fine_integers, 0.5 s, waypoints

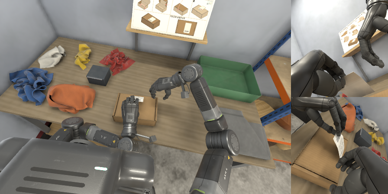R 538 -99 153, 0 0 -100, 0 100 0, 39, tips 15 20 124, 21 74 125, 4 74 125, -12 74 122, -27 76 109. L 479 16 165, 88 12 -45, -44 -12 -89, 0, tips 15 -40 123, 22 -50 125, 3 -53 125, -12 -48 120, -28 -49 109. Base. Camera 133 -66 734, 55 6 -83, 19 -98 6
53826,-9938,15280,61,-31404,-10,3917,1505,1965,12441,2129,7360,12535,443,7404,12545,-1243,7428,12153,-2747,7610,10944,47926,1558,16529,-16799,13770,-9046,0,1460,-4035,12291,2158,-4999,12491,337,-5251,12472,-1228,-4801,12025,-2785,-4890,10915,0,0,0

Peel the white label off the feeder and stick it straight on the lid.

53821,-9332,15289,62,-31402,-16,3931,1516,1950,12442,2125,7366,12532,446,7410,12541,-1240,7433,12150,-2754,7625,10944,47950,1553,16070,-16930,13584,-9140,0,1560,-5090,11896,2015,-4010,12043,390,-4933,12335,-1229,-4802,12021,-2778,-4888,10915,1,6,0
